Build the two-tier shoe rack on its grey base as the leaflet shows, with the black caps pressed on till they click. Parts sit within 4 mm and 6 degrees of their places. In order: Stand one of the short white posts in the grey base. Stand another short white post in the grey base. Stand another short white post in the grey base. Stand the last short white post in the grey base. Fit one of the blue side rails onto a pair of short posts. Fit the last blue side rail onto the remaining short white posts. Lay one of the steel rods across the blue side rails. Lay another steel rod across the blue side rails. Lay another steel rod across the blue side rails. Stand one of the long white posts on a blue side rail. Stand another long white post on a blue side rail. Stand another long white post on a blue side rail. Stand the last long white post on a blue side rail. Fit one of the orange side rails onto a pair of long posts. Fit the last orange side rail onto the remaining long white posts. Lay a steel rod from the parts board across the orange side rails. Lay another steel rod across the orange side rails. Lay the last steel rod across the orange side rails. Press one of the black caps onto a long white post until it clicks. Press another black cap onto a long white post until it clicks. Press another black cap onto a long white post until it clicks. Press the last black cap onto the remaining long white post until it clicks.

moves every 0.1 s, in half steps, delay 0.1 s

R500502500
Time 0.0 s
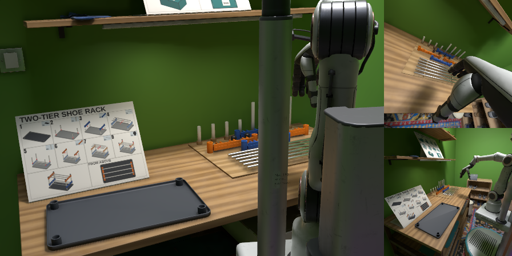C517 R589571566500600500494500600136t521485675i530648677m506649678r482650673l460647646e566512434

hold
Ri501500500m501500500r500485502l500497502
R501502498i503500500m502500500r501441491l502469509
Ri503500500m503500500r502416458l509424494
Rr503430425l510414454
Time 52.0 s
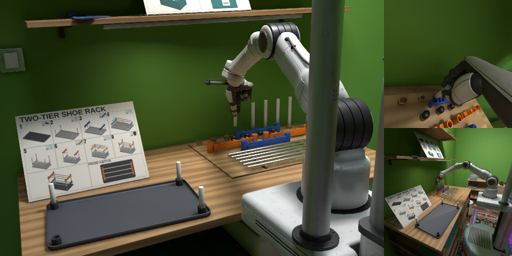C517 R542611685506596528519472594006t521550676i534576678m509578678r486561580l469559573e562524543

R436504407498492499500t501510497
R438506408498492499500
R437506405496494499500
R437506405496494501500
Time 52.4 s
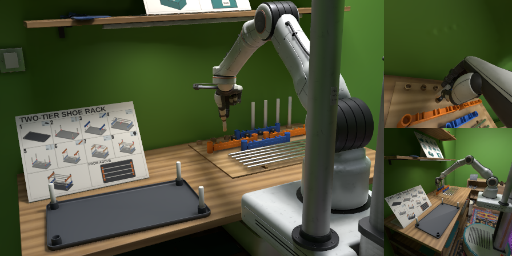C517 R528611665505596528513471595005t521550676i534576678m509578678r485561580l468559572e558510531

R436506407496494501500
R438506408496492499500
R436506407496492499500
R436506407498494501500
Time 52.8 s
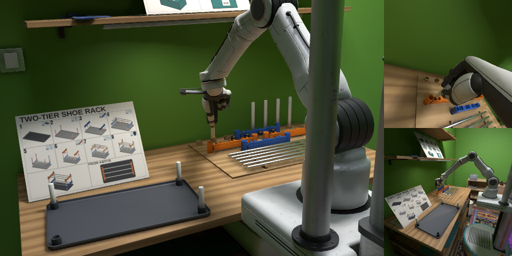C517 R514612645503596528508472596005t521550676i534576678m509578678r485561580l468559572e554501521

R436506407498494501500
R436506407496492499500
R436506407496492499500
R438506410496492499500
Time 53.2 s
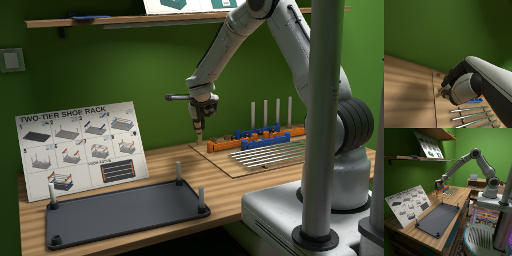C517 R500612625502596527503472596005t521550676i534576678m509578678r485561580l468559572e550495511

R436506409496492499500
R436506407498494501500
R438504410498494501500
R438504410496492499500
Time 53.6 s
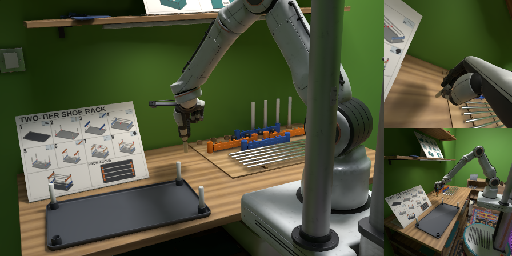C517 R488613607501596527499473596005t521550676i534576678m509578678r485561580l468559572e546492502

R436504409496492499500
R436506407498492499500
R436506407498492499500
R436504409496494501500
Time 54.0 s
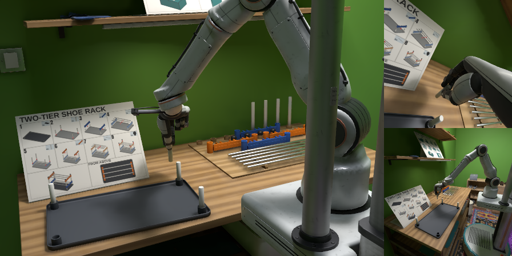C517 R473613585500596527493473596005t521550676i534576678m509578678r485561580l468559572e543490494

R436504407496494501500
R436504407498492501500
R438504410498492499500
R436504409496492499500
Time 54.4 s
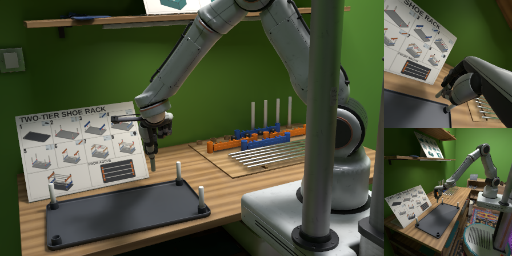C517 R459614565499596526488474596005t521550676i534576678m509578678r485561580l468559572e538490487

R436504409496492499500
R436504407498492501500
R436504407498492501500
R436502409498492499500
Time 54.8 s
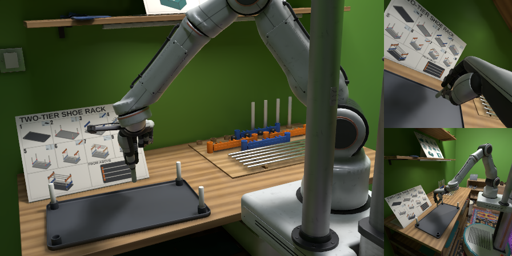C517 R445614545498597525483475595005t521550676i534576678m509578678r485561580l468559572e533491480

R438504410498492499500
R438504410498492501500
R438504410496494501500
R438502410496494499500
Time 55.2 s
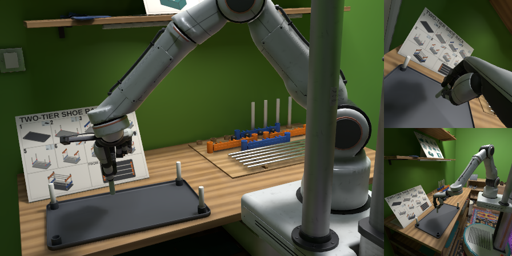C517 R432614526497597525478475594005t521550676i534576678m509578678r485561580l468559572e527495473

R438504408498492499500
R438502408498492501500
R439502412498492501500
R437502412498492501500
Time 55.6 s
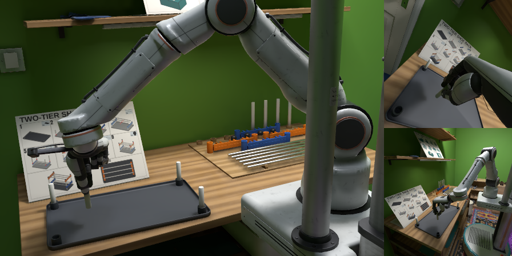C517 R420615508496597524474476594005t521550676i534576678m509578678r485561580l468559572e520500465

R439506412498492501500
R444510416498492501500
R458526439
R477536466500496500500
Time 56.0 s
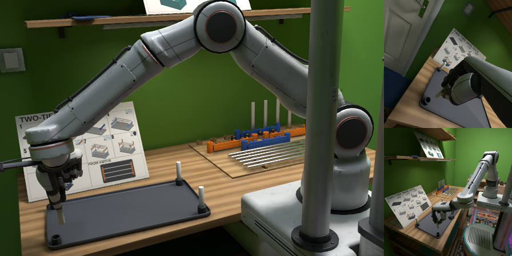C517 R405617487495597523469477592005t521550676i534576678m509578678r485561580l468559572e513508457

R493526489
R501508498
hold
hold
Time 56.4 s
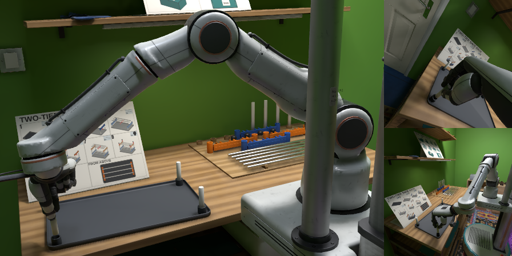C517 R403621484495597523468477592005t521550676i534576678m509578678r485561580l468559572e510513455

hold
R502500501499500502500
R502502501
R501504502497500503500
R501514502497500503500
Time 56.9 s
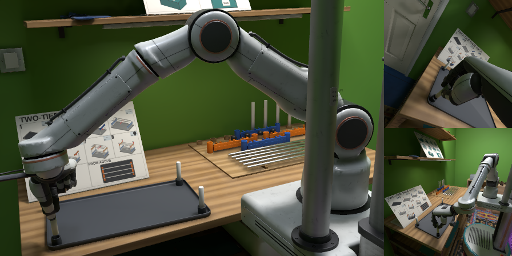C517 R403621484494597523468477592005t521550676i534576678m509578678r485561580l468559572e510512455

R501528502
R502536501
R502532501
R502520501
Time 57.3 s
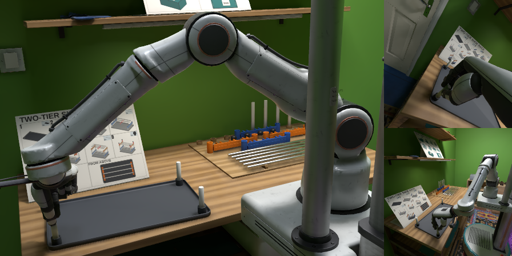C517 R403626484493597521468478592005t521550676i534576678m509578678r485561580l468559572e508514455

R502510499
hold
hold
R502502501
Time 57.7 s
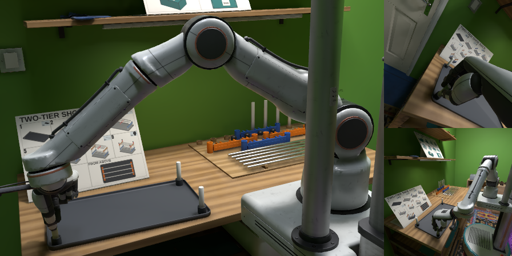C517 R403629484493597521468478592005t521550676i534576678m509578678r485561580l468559572e508515455

Rt500505499i500498499m500497499
Rt500499500i500499500m500499500
Ri500501500m500501500
Rt500499500i500502500m500502500
Rt500498500i500503500m500503500
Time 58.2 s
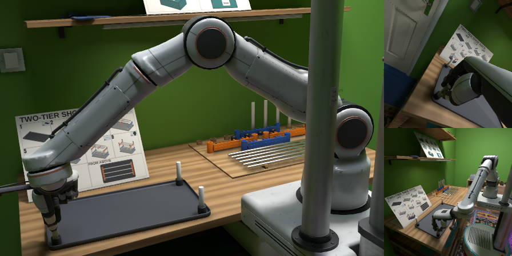C517 R403629484493597521468478592008t521549676i534577678m509579678r485561580l468559572e508515455

Rt500497500i500503500m500503500
Rt500493500i499511500m500508500r500497504l501498504
Rt500496500r501496505
Rt500499500i500507500r500497509l501497508
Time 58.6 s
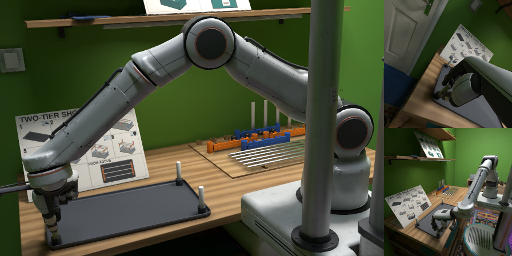C517 R403629484493597521468478592020t521544676i534584678m509586678r485559582l469558574e508515455

Rt500502500m500501500r500499507l500500505
R502490501r500499505l501499504
R502472501r500500503l501500502
R502452501r500500503l501500502
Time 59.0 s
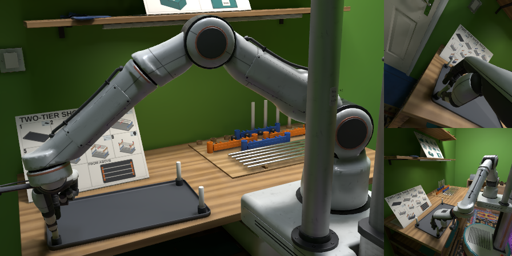C517 R403628484493597521468478592022t521545676i534588678m509588678r486557590l469556580e508515455

R504436501r500500503l500500503
R504438501
R502452501
R502472501l501500501
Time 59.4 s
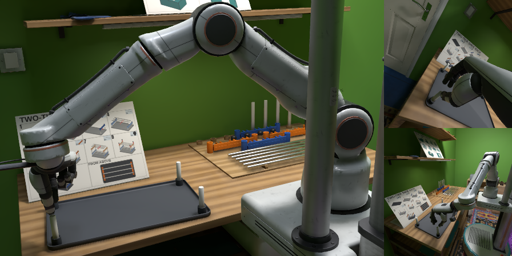C517 R403616484493597521468477592022t521545676i534588678m509588678r486557593l469556584e512509456

R502488501
hold
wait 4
R504502501
hold
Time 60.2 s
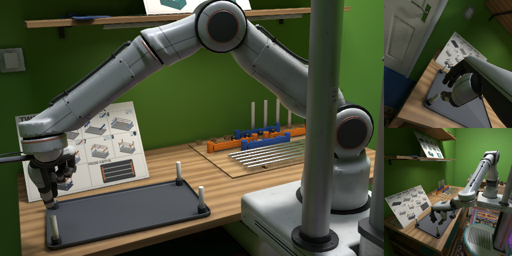C517 R403612484493597521468478592022t521545676i534588678m509588678r486557593l470556584e513508456

hold
hold
Rt500498501i500503501m500499499
Rt500486503i499518504m499489492
Rt500465503i496538503m498474466
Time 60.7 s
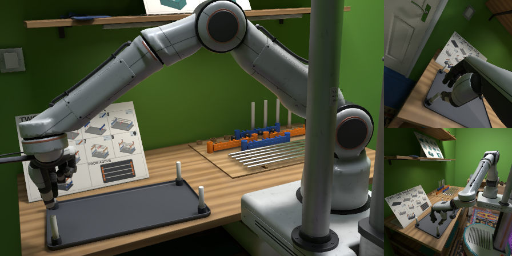C517 R403612484493597521468477592024t521543677i534590679m509587677r486557593l470556584e513508456

Rt500452500i491546499m499474442
Rt501459497i493539495m501488444
Rt500473495i492522494m502499470
Rm501500490
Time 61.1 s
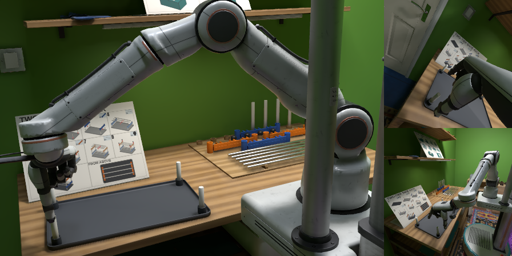C517 R403612484493597521468477592087t522493678i526643678m508561614r486557593l470556584e513508456

Rt500494498m500501494
hold
hold
R502496501t500507502i499501500
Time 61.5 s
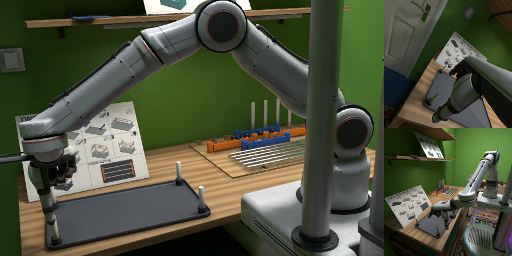C517 R403612484493597521468477592096t521484675i522642678m509562606r486557593l470556584e513508456

R502490501t500513502i499495500
Rt500516501i500491500
Rt500512500i500489500
Rt500509499i500490499
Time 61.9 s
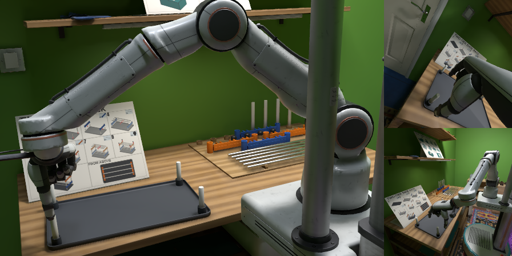C517 R403611484493597521468478592077t522499677i521634679m509562606r486557593l470556584e514507456

R502500501t500511500i500490500
Rt500512500i500489500
Rt500512500i500488500
Rt500510500i500489500 B500497500
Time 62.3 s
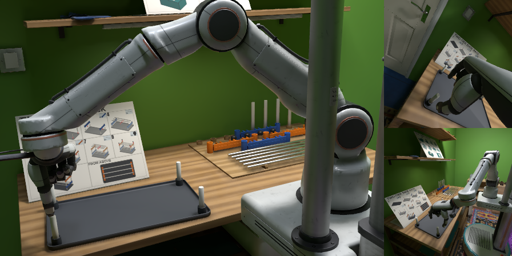C517 R403611484493597521468477592057t522513677i521620678m509562606r486557593l470556584e514507456

Rt500510500i500489500 B500489500
Rt500510500i500488500 B500477501
Rt500509500i500487500 B500466501
Rt500509500i500487500 B501456501
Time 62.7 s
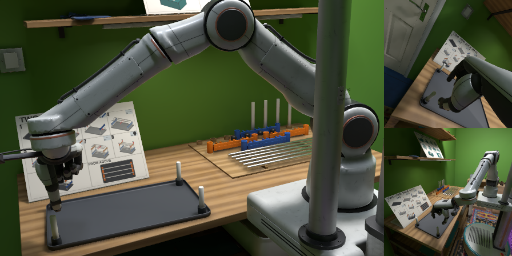C517 R409611487493597521468477592037t522525677i521606678m509562606r486557593l470556584e518507458

Rt500510500i500494500 B501448501
Rt500510500i500494500 B501441501
Rt500501499i500495499m500500499 B500437501
Rt500503499i500490498m500500496r500501497l500500497 B501434501
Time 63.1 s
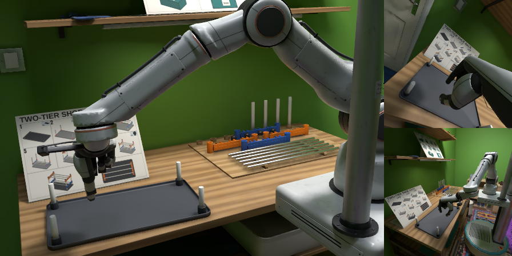C517 R430611496493597521467477592021t522537677i522596678m509562605r486557593l470556584e538507467

Rt500503500i500498500m500500501r500501500l500499500 B501433501
Rt500502500i500499500m500500501 B501435501
Rt500505499i500496499m500500499r500500499l500500499 B500439501
Rt499499500i499501500m500500501r500500501l500500501 B500444502
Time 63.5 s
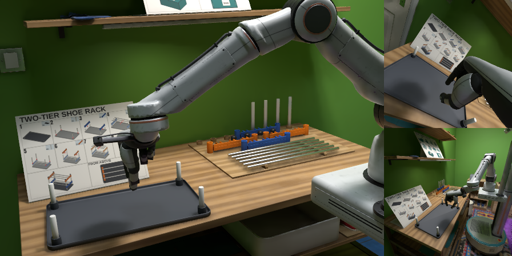C517 R453610506493597521467478592017t522539676i522592678m509562605r486557593l470555584e564507478

Rt500502500i500499500m500500501r500499500l501500500 B501451501
Rt500499501i500504501r500500502l501500502 B501461501
Rt500501500i500499500r499500500l501500500 B500470501
Ri499502500r500500501 B500482500
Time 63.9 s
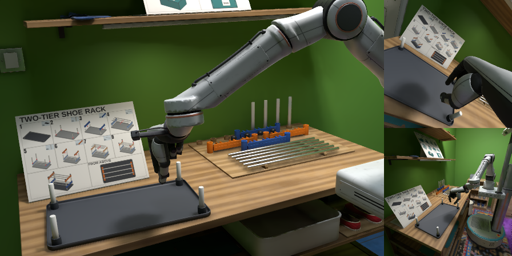C517 R473611515492597521467478592015t522540676i522591678m509561605r486557593l470555584e583507487

B500493500
hold
Ri500501500m499500500
hold
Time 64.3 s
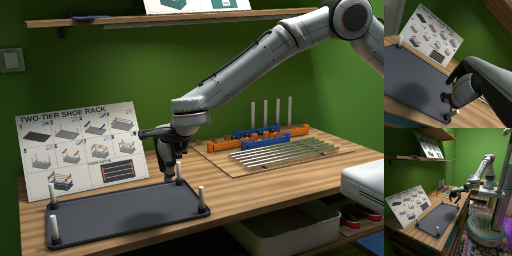C517 R476611516493597521467478592015t522540676i522593678m509562605r486557594l470555584e588507489

hold
R504500501
hold
Ri501500500m499500500
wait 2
R515502526499506502500m499500500
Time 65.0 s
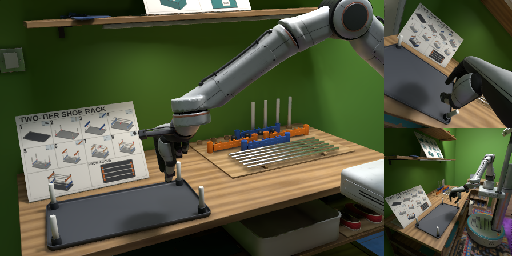C517 R477611516493597521467477592015t522541676i523592678m508562605r486557594l470555584e588507489

R530504551501512504500
R545506579500516506500i500501500m499500500
R551506591500520508500
R555506601500522508500t500499501i501501501
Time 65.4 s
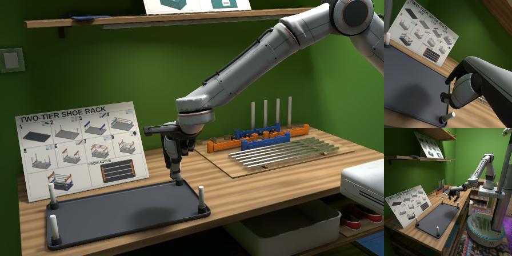C517 R482611526492597522474477594015t522540676i524592678m507562605r486557594l470555584e590504493

R555506599500522508500
R555506599500524508500i501500500m499500500
R555504599501524509500
R555506599502524507500
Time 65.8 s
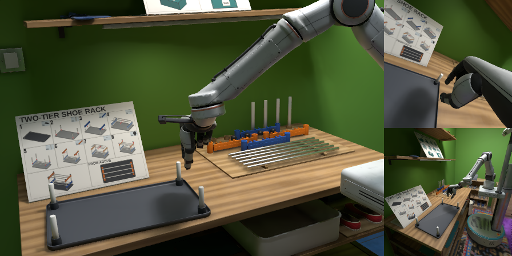C517 R493612547489597522492477597017t521539677i525593679m506562605r486557594l470555584e594500501

R554506596502522507500
R554506596502522507500
R555506599501522509500m499500500
R555506599500524508500
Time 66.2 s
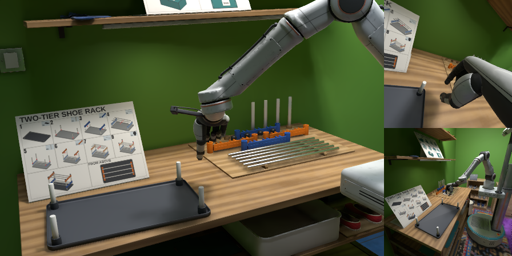C517 R504613569487596524510477597016t521539677i525592678m506562606r486557594l470555584e596498509

R555506599501524509500
R555506599502522507500i500501500m499500500
R556506597502522507500
R554506596501524509500i501501500m499500500
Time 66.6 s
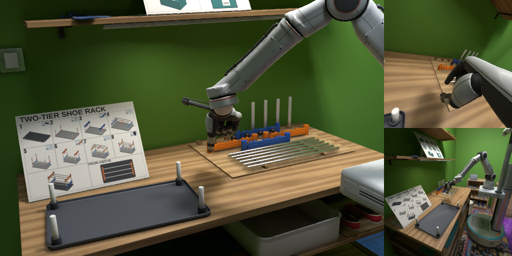C517 R514615588485595526525479594016t521539677i526592678m505562606r486557594l470555584e599498518

R554506596501522509500m499500500
R554506596502522507500m498500500
R554504596502522507500
R553506594501522509500i500501500
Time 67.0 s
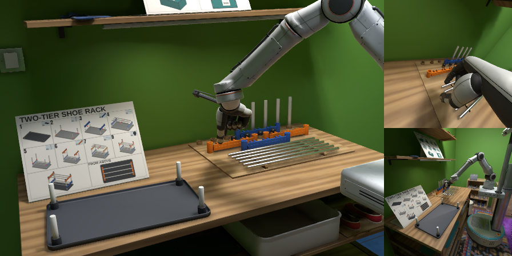C517 R527616613483595528544482588017t521539677i527593678m504562606r486557594l470555584e600500527

R556506597501524509500i500501500
R556506597500524508500i501501500m498500500
R554504596500522508500
R554506596502522507500
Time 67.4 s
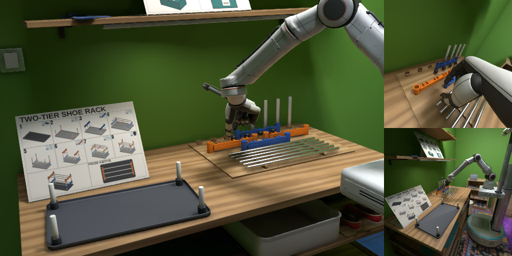C517 R538617634483594530559486579017t521539677i528593678m503562606r486557594l470555584e602504537

R554506596502522507500m498500500
R554506596501524509500
R556504597501524509500
R555506594501522509500m499500500
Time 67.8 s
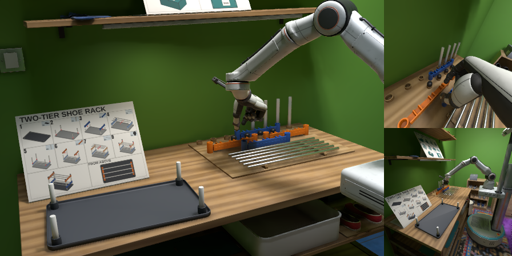C517 R547618653482593532571489570017t521539677i530593678m502562606r486557594l470555584e604511548

R554506596501522509500
R554506596501522509500
R554506596501522509500
R553506594502522507500
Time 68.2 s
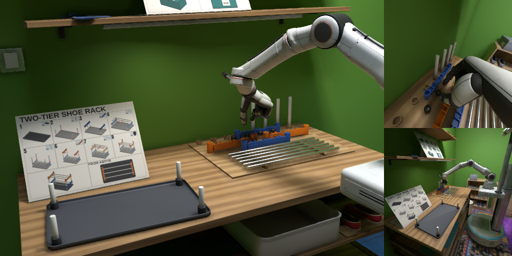C517 R560620678482592535584495555017t521539677i530593678m502562606r486557594l470555584e606521560

R550510589502520507500
R537524564502514507500r499500500
R520534536503508505500
R509524513
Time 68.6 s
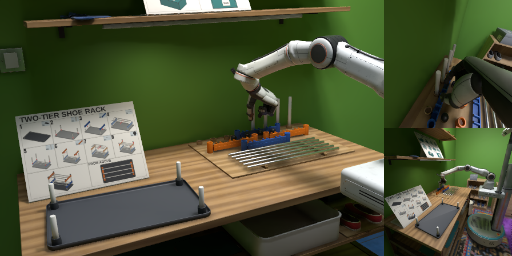C517 R570623696483591537591500542017t521539677i530593678m502562605r486557594l470555584e608538571

R501510502
hold
R501500498
R502504499
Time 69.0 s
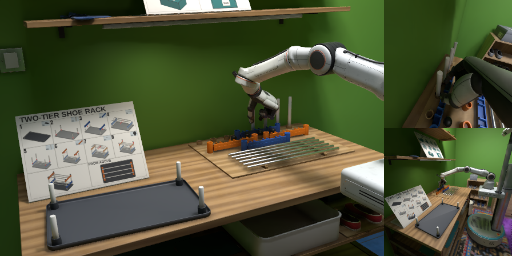C517 R571626698482591538591500541017t521539677i530593678m501562605r485557594l470555584e608542572

R504522499
R504542499500502500500
R504552499
R502546499
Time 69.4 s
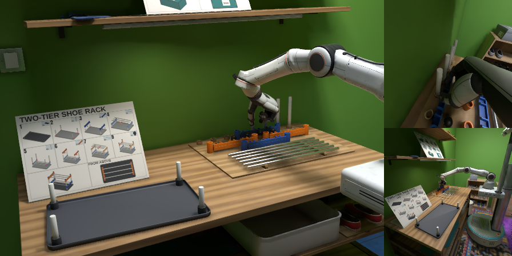C517 R571629698483591539591500541017t521539677i530593678m501562605r485557594l470555584e608545573

R502526499
hold
Rt499505500
hold
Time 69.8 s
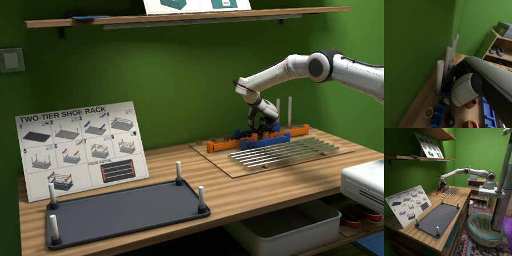C517 R571636699483590539592500540016t522540677i530593678m501562605r485557594l470555584e607548573

R502508499501500498500t499505500
Rt499506500r501500500
Rt499506500
Rt499506499i500505500
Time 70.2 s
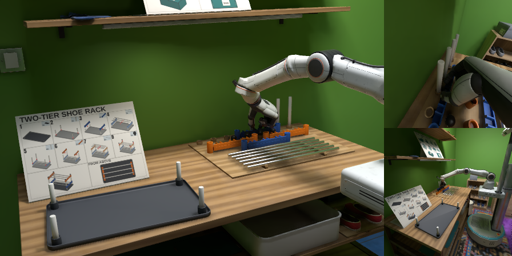C517 R571636699483590539591500540012t523544677i530593678m501562605r485557594l470555584e607548573

R505508497t498507499
Rt498506499i499506500
Rt498501499i499505500
Rt499504498i500499499m499500499r499500498
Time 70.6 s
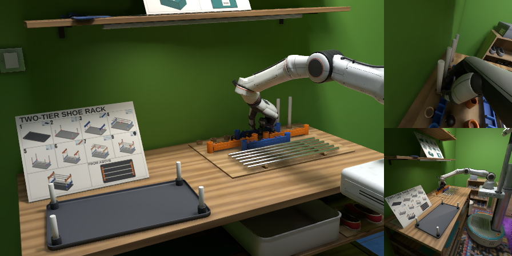C517 R571636699483590539591500540010t523549677i530599678m501562605r486557594l470555584e607548573

Rt499509497i501492499m500500496r499500496l500501497
Rt499515495i501487497m500499495l501500496
Rm500499495r500500496l501501496
R505504497m500499495r500501496l501501496
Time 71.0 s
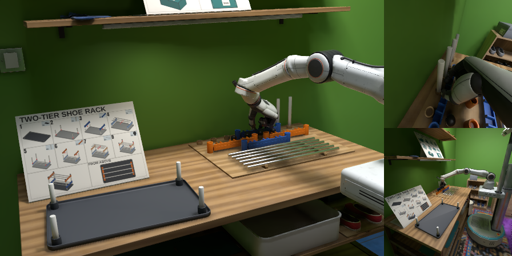C517 R571636699483590539591500540003t523553675i531594677m501561602r485557591l470556582e607549573

Ri498495499m501499495r500501496
Rt501508498i497495499m503500495r500501496l501501497
Ri496494499m503500495r500501496l500501497
Rt502507498i496494499m503500496r500501496l500501497
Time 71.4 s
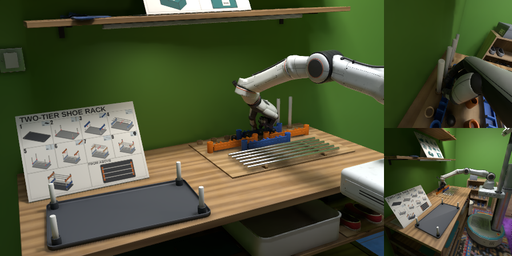C517 R571636699483590539591500540000t522556674i531593676m502560597r485557587l470557578e607549573

R503500497m503501496r500501496l500501497
R504494495i497493498r500501497l500501497
R504488495t502508498i498492498m502502498r500502497
R503484497m501502498
